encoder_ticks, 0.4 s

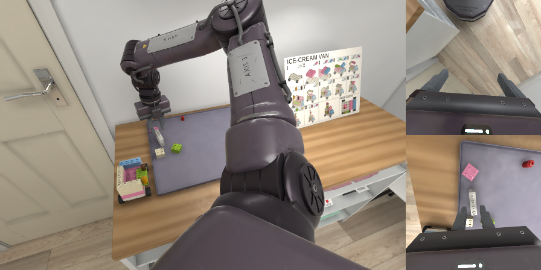R joints -42 126 20 85 -64 28 -35, 489 -475 77, 0 0 -100, -56 -83 0, 28. L joints 121 21 -115 93 -76 28 159, 504 90 140, 0 0 -100, 0 100 0, 110. Torso joints 630. Base. Head -63 43. Camera 93 -76 546, 33 -65 -69, -89 -45 0
1571,3482,2279,3020,1315,2365,1652,28,3422,2292,741,3106,1186,2362,3855,110,630,0,0,2048,1332,2538

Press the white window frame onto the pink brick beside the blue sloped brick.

1526,3482,2284,3010,1353,2352,1663,28,3422,2292,741,3107,1186,2362,3855,110,630,0,0,2048,1332,2538
